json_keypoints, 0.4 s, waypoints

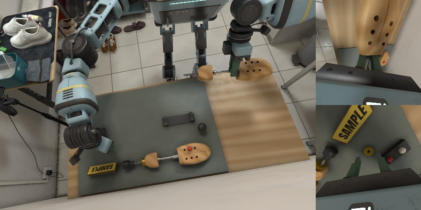R 670 -384 57, -1 0 -100, -43 -90 1, 46. L 455 120 182, 43 0 -90, 90 0 43, 15. Base. Camera 793 -101 787, -35 -8 -93, 4 99 -10
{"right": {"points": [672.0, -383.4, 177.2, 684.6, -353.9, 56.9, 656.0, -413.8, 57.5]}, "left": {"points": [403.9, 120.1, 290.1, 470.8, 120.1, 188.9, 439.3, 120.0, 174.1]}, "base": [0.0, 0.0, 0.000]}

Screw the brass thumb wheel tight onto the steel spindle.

{"right": {"points": [673.3, -382.8, 164.1, 686.8, -354.6, 43.6, 658.6, -414.7, 44.7]}, "left": {"points": [403.4, 120.3, 291.1, 463.7, 120.2, 186.9, 445.6, 120.1, 178.3]}, "base": [-0.1, 0.0, 0.000]}
